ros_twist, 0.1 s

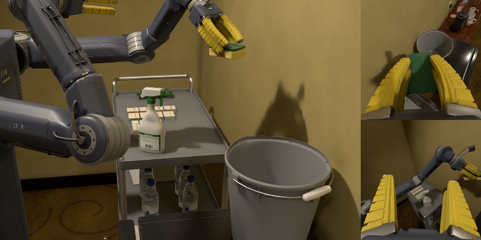R 372 -57 1508, 43 90 -7, 85 -43 -30, 110. L 760 2 1357, 55 -58 -60, -73 -69 -1, 45. Camera 560 -1250 1676, 4 91 -41, 100 -4 1

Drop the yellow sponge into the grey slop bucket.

right_twist: {linear: {x: 0.000, y: 0.000, z: 0.000}, angular: {x: 0.00, y: 0.00, z: 0.00}}
right_gripper: {position: 0.110}
left_twist: {linear: {x: 0.061, y: -0.205, z: -0.105}, angular: {x: 0.01, y: -0.04, z: 0.23}}
left_gripper: {position: 0.042}
